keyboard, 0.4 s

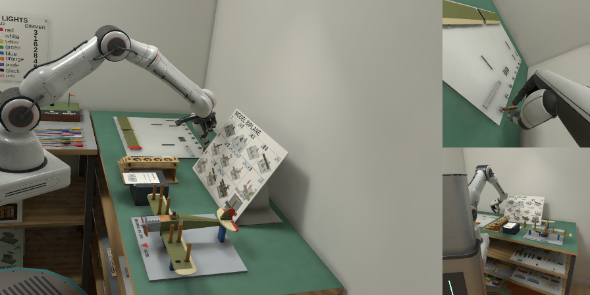R 44 730 1821, 37 90 22, -32 -10 94, 4, tips 21 48 176, 22 86 178, 9 62 105, -14 57 94, -30 55 84. Base. Camera 793, 6 38 92, 99 -16 0

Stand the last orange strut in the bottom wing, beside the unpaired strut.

> d1 f1 x4 thumb 0 5 0 index 0 -3 0
